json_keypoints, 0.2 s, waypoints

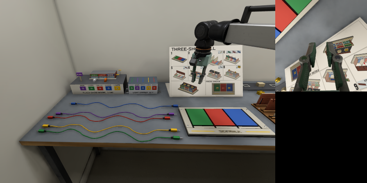R 398 -665 142, -4 -5 -100, 79 -61 0, 21. Base. Camera 660 -56 421, 6 -87 -49, -100 -5 -3
{"arm": {"points": [402.4, -659.8, 261.4, 381.7, -652.6, 141.6, 414.5, -677.9, 141.6]}, "base": [0.0, 0.0, 0.000]}

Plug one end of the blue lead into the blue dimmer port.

{"arm": {"points": [425.2, -653.0, 249.4, 406.6, -641.5, 129.6, 433.1, -673.3, 129.6]}}
